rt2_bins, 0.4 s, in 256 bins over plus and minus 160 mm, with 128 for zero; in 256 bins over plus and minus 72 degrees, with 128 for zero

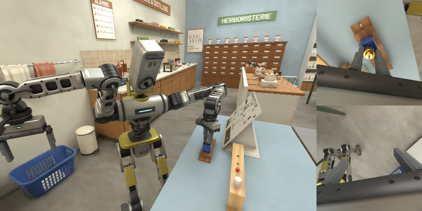R 306 -460 253, 0 0 -100, 0 -100 0, 110. L 311 280 99, 0 0 -100, -100 2 0, 26. Base. Camera 855 -219 563, -87 35 -35, 38 92 -3

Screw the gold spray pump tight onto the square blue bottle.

0 128 128 128 128 128 128 0 127 128 127 128 128 65 214 128 128 128
